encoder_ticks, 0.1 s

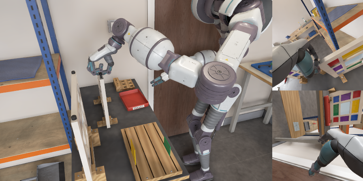R joints -39 6 -5 134 -28 -38 -25, 299 -269 -19, 37 -63 -69, 86 52 -1, 119, tips 21 -14 152, 30 130 154, 6 130 154. L joints 70 49 -58 110 43 -85 59, 717 219 325, 6 0 -100, -99 -13 -6, 0, tips 22 -44 131, 28 -71 134, 9 -54 85. Torso joints 569. Base. Camera 642 1110 774, -9 -85 -53, -99 13 -4
1609,2119,1994,3574,1730,1618,1759,119,21,-14,152,30,130,154,6,130,154,2845,2605,1389,3303,2532,1077,2715,0,22,-44,131,28,-71,134,9,-54,85,569,0,0,2048

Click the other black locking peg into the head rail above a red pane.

1613,2119,1993,3575,1730,1615,1758,119,21,-14,152,30,130,154,6,130,155,2834,2605,1385,3299,2523,1086,2718,0,28,-63,122,31,-52,123,9,-54,81,568,0,0,2048
